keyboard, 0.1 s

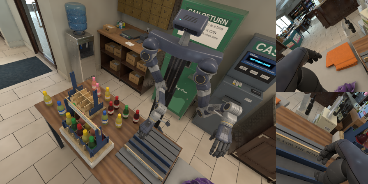R 185 874 484, 0 100 -9, -74 -6 -67, 23, tips 15 28 125, 24 66 125, 6 66 125, -10 41 66, -22 39 59. L 526 666 346, -11 97 -21, 44 24 86, 96, tips 15 12 123, 21 -106 124, 4 -106 125, -13 -107 122, -28 -104 102. Base. Camera 1013, 11 67 73, 99 -15 0

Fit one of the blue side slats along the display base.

R> d17 f6 s12 i1 q2 x1
